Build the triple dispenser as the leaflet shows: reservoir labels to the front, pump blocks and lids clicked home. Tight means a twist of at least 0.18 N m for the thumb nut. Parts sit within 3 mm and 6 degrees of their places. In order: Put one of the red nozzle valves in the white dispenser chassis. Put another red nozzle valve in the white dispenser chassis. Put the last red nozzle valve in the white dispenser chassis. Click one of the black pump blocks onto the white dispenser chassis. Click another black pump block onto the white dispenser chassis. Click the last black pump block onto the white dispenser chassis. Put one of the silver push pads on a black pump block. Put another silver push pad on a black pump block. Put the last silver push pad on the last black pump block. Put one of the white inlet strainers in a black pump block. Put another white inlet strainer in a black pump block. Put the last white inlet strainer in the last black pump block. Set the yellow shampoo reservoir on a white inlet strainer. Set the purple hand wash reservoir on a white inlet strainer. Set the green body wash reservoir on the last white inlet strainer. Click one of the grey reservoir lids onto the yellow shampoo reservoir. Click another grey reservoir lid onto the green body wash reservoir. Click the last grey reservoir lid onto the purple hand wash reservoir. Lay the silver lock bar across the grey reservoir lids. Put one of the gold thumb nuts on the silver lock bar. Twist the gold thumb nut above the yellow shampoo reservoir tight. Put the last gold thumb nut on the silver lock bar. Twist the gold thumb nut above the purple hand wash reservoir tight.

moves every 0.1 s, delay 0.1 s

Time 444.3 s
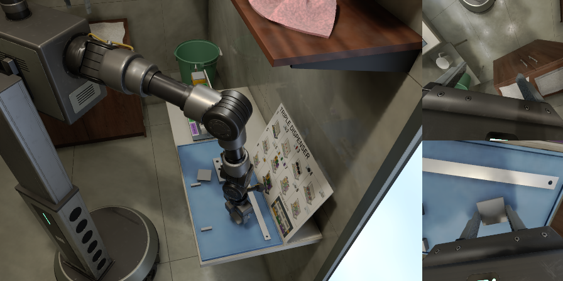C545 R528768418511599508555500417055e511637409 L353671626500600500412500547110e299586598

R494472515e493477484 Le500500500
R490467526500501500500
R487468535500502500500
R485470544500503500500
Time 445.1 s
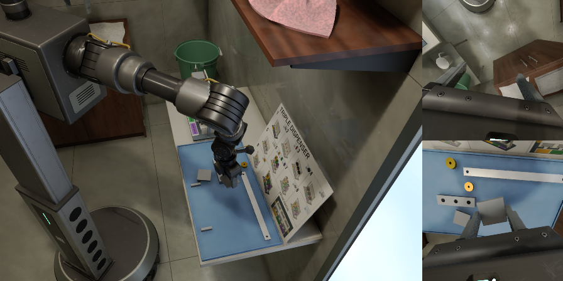C545 R519746442512599507550500413055e507625402 L352671626500600500412500547110e299586598

R480480547500504500500
R480481548500504500500
R480482548500504501500
R480482549500504501500
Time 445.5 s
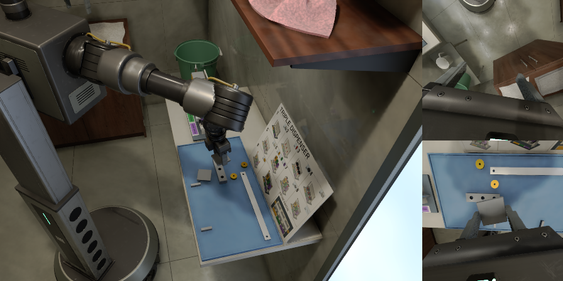C545 R510736464513599507544500410055e511630409 L352671626500600500412500547110e299586598

R480482548499504500500
R480483549499504500500e516519554
R480483550500504500500e513514560
R480484550500504500500e511505564
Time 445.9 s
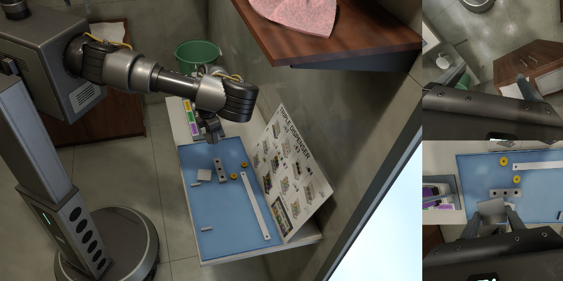C545 R502729484513599506539501408055e517638427 L353671625500600500412500547110e299586598

R480485550499504500500e508497569
R481485550499504500500e504485571
R482486550500504500500e499477568
R483486550500504500500e494471566
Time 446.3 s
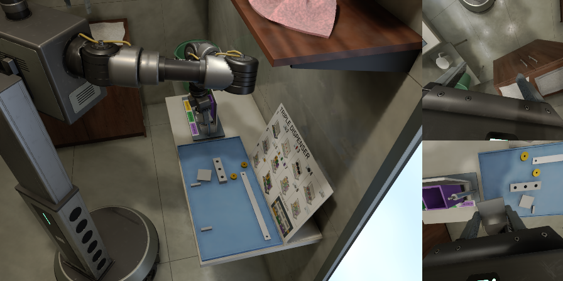C545 R495723503513599505535500406055e521637455 L353671626500600500412500547110e299586598

R485487551500504500500e488470564
R487488552500504500500e484467559
R489489553500504500500e480468555
R492492554500504500500e478479550
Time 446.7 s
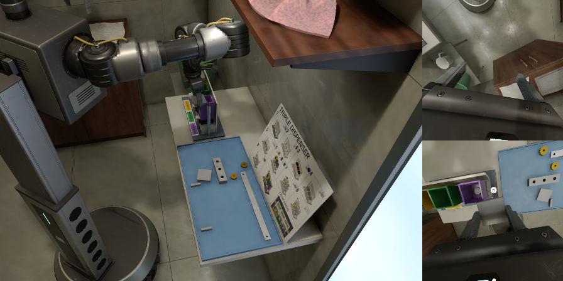C545 R488717527513599504528500404055e517625481 L352671626500600500412500547110e299586598

R496496554500504500500e480492541
R502501553501503500500e481499535
R508508549501502500500
R511512540
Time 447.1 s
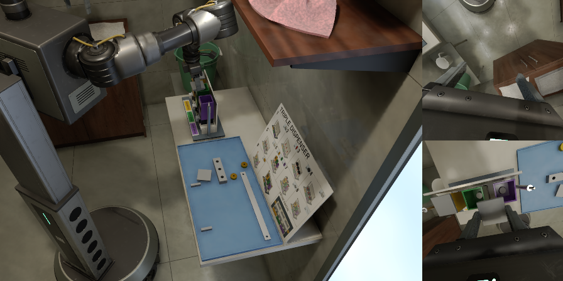C545 R488717549513599503523500403055e508619500 L352671626500600500412500547110e299586598

R512517527
R509518514e495518508
R505515505
R502509500
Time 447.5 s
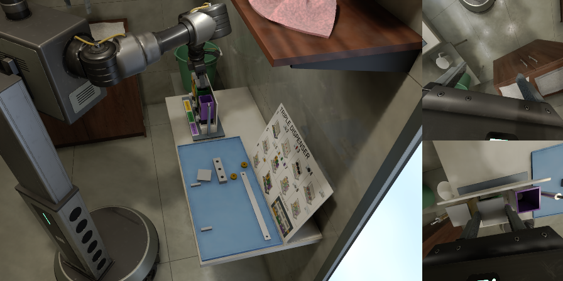C545 R492723560513599503523500403055e503625508 L352671626500600500412500547110e299586598

R500504499500501500500
hold
hold
hold
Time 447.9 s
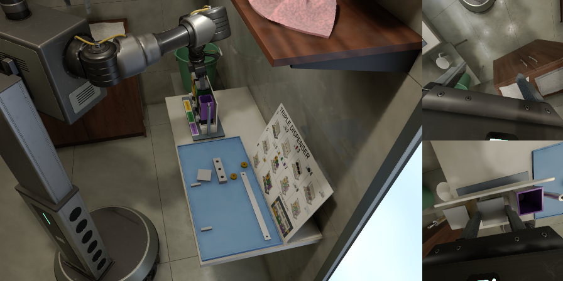C545 R492725559513599503522500402055e503627508 L352671626500600500412500547110e299586598

R500502499
R500503499
R500505499
R499506500
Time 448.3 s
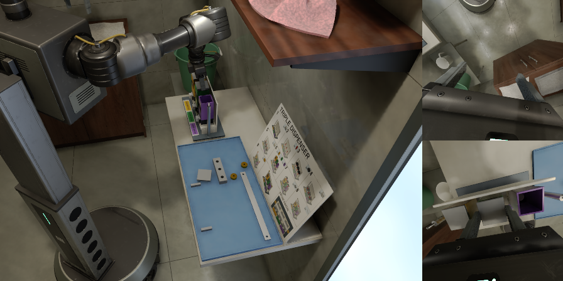C545 R492726559513599503522500402055e503627508 L352671626500600500412500547110e299586598

R499509500
R500510500
R500511499
hold
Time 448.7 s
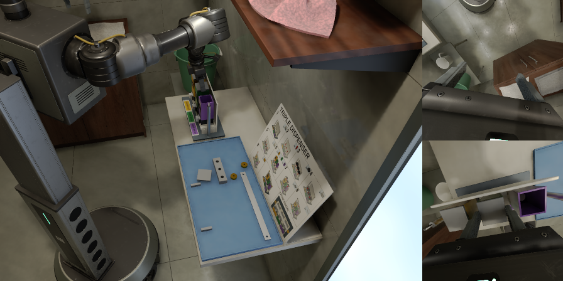C545 R492727559514599503522500402055e503629509 L352670625500600500412500547110e299586598

R500508499
R500503500
R500502500
hold
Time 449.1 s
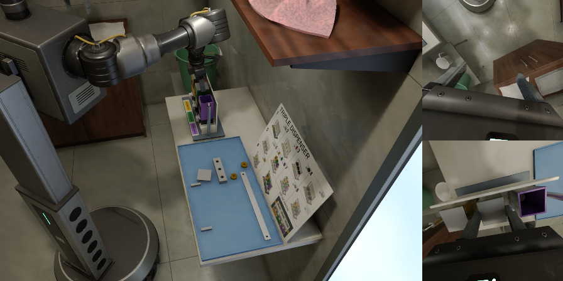C545 R492727559514599503522500402055e503629509 L352671626500600500412500547110e299586598

hold
R500505499
R500508500
R500510500
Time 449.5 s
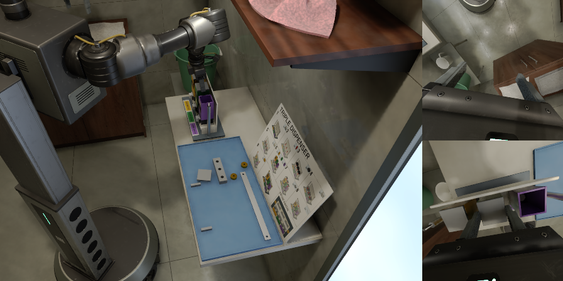C545 R492727559514599503522500402055e503629509 L352670625500600500412500547110e299586598

R500511500
hold
hold
R500507500
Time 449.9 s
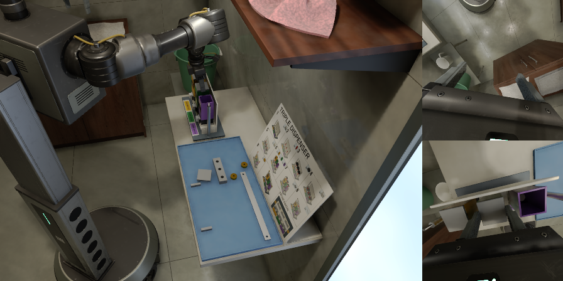C545 R492727559514599503522500402055e503629509 L352670625500600500412500547110e299586598

R500503499
R500502500
hold
hold
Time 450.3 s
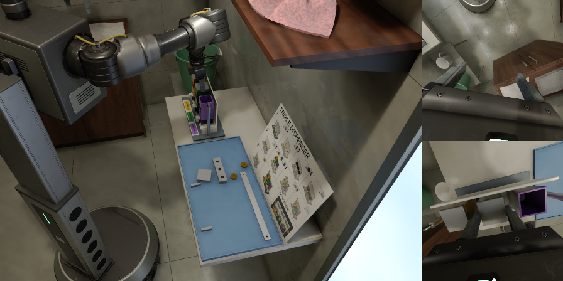C545 R492727559514599503522500402055e503629509 L352671626500600500412500547110e299586598

R500500500
hold
hold
hold
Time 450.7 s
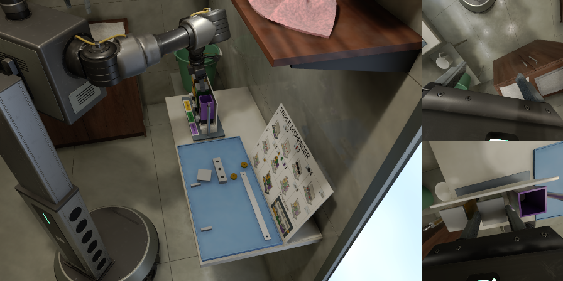C545 R492727559514599503522500402055e503629509 L352671626500600500412500547110e299586598

R500500500500500500510
R500501499500500500507
hold
hold
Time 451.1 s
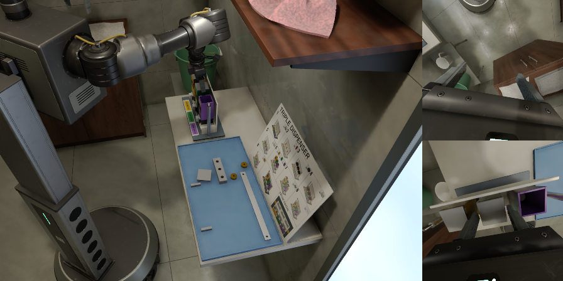C545 R492728559513599503522500402062e503629509 L352671626500600500412500547110e299586598

hold
R499495500
R498488499
R492485493
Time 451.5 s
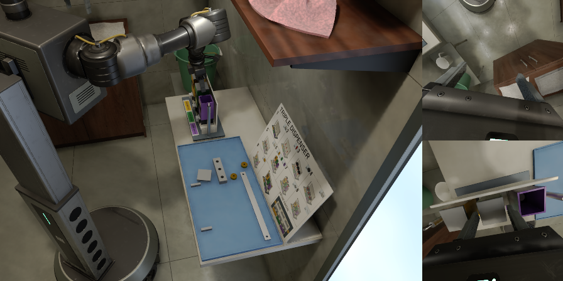C545 R492726559513599503522500402062e503629509 L352671626500600500412500547110e299586598

R486487484500501500500
R480493470500502501500
R478501457500503501500
R482510448500504502500
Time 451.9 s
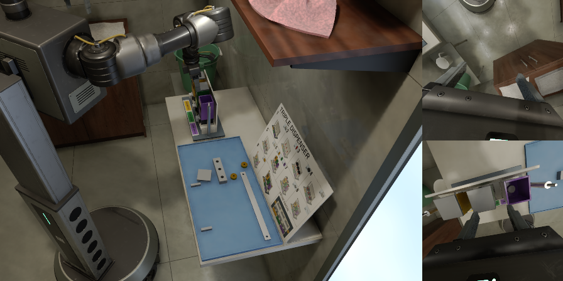C545 R487722553513599503521500402062e505626505 L352671626500600500412500547110e299586598

R490516446499505503500e516510472
R498520445499505503500e517511467
R503521446499505503500
R507522446499506503500
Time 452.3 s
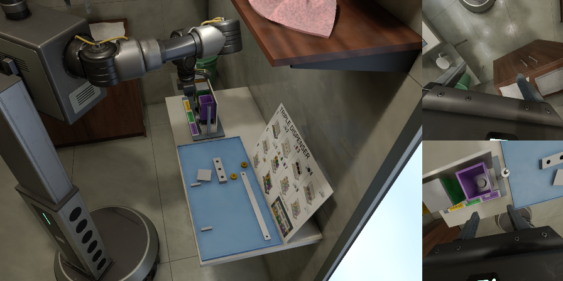C545 R482729528510599502514501401062e512630493 L352671626500600500412500547110e299586598

R511523446499506503500
R514523448500505503500
R515524448500505503504
R516524449500505502500
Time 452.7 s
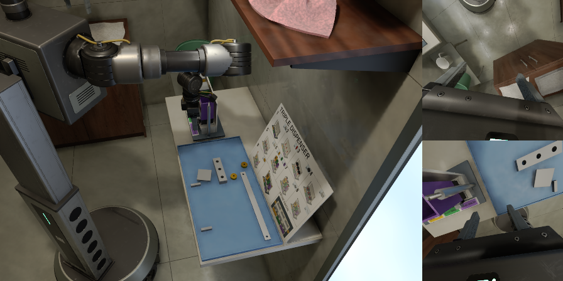C545 R486738507506600501506500400062e519637473 L352671626500600500412500547110e299586598

R516524449500506502500
R517524450500506502500
R516524451500505503500e498502448
R515525451500505503500
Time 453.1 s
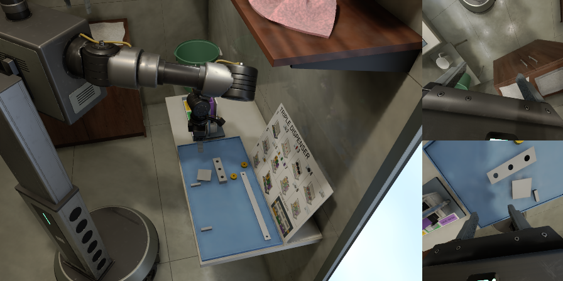C545 R493749486503600500497500400066e520641449 L352671626500600500412500547110e299586598

R513524453500504502500
R510525459500503501500e493506466
R506524470
R502519484
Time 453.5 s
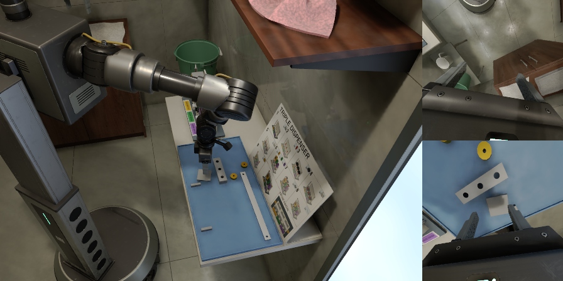C545 R497759467500600500492500400066e518642432 L352671625500600500412500547110e299586598

R500514494
R500508500
R500503501500501500500
hold
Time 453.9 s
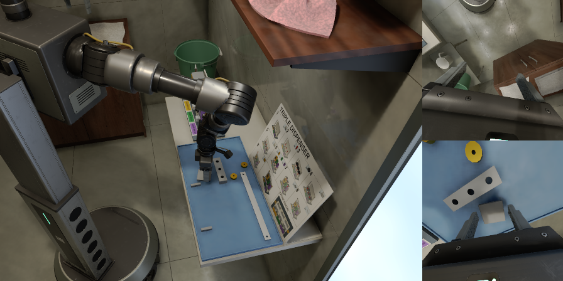C545 R498764465500600500492500400066e517645431 L352671626500600500412500547110e299586598

hold
R499503501
R498506502500501500500
R498508502
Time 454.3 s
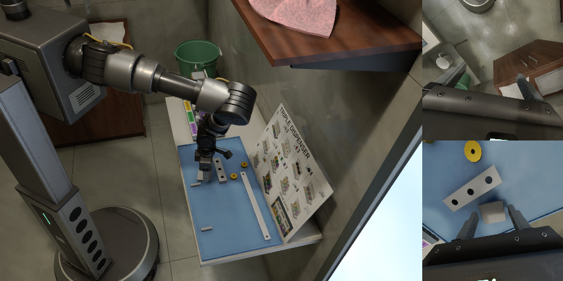C545 R498765465500600500491500400066e517645431 L352671625500600500412500547110e299586598

R500509501500501500500
R501508500
R500506500
hold
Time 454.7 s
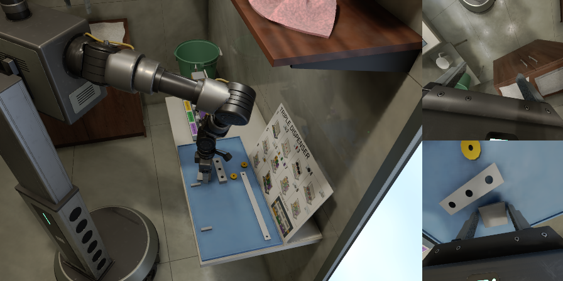C545 R497768466500600500490500401066e517648433 L352671626500600500412500547110e299586598

hold
hold
R500500500500500500478
hold
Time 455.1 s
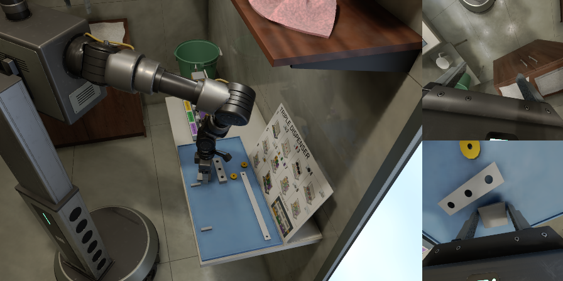C545 R497769465500600500490500401066e517648434 L352671626500600500412500547110e299586598

hold
hold
R500496500
R500489500
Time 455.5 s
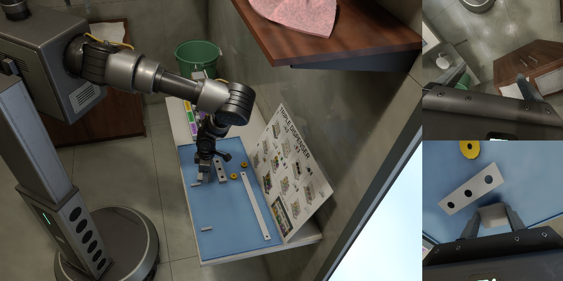C545 R497769465500600500490500400055e517648434 L352671626500600500412500547110e299586598

R499481507
R498474518500499500500
R496468530500497500500
R493465538500496500500
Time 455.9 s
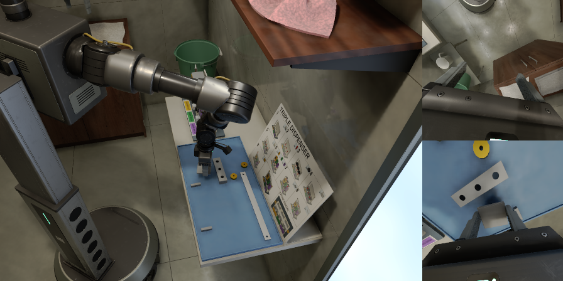C545 R497762469500600500491500400055e518645432 L352671625500600500412500547110e299586598

R489463543500495500500
R487462543499494500500e506490535
R487462541499493500500e505487539
R487462541499493500500e505485539
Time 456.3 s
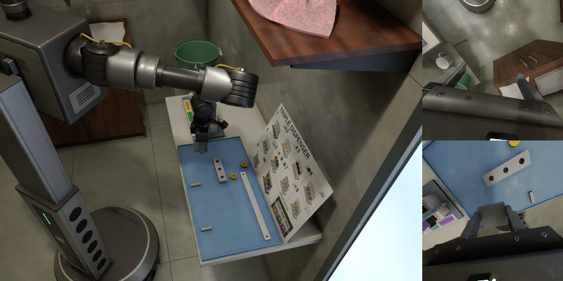C545 R493745487500600501499501400055e520641442 L352671626500600500412500547110e299586598

R487463540500494500500e502483540
R488462541500494500500e500481541
R490463544499493500500
R493465546499493500500
